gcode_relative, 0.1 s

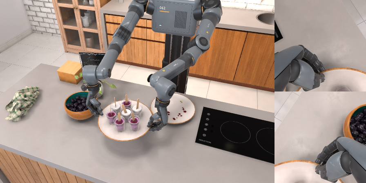R 765 -200 186, 20 69 -70, 0 -72 -70, 0, tips 18 46 121, 25 61 125, 6 61 123, -14 59 121. L 761 63 188, 21 -69 -69, 2 -71 71, 0, tips 18 -48 121, 25 -62 124, 6 -63 124, -14 -62 120. Camera 1486 300 1031, -71 -29 -64, -36 93 -3

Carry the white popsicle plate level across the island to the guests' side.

T1 G91 G1 X0.3 Y-0.1 Z-9.6
T2 G91 G1 X-0.1 Y-0.3 Z-8.9
